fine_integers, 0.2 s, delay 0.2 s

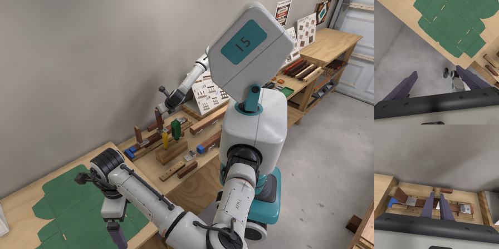R 564 -242 207, 58 -31 -75, -47 -88 0, 18. L 346 455 358, 0 0 -100, 33 -94 0, 128. Base. Camera 63 718 1020, 25 -72 -64, -95 -32 -1
56402,-24151,20693,27101,-6749,10155,1797,34573,45524,35766,-30940,-5312,-36,12800,0,0,0

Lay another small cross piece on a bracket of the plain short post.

56386,-24210,20367,27583,-6858,9179,0,34564,45524,35767,-30939,-5311,-35,12800,-1,0,2
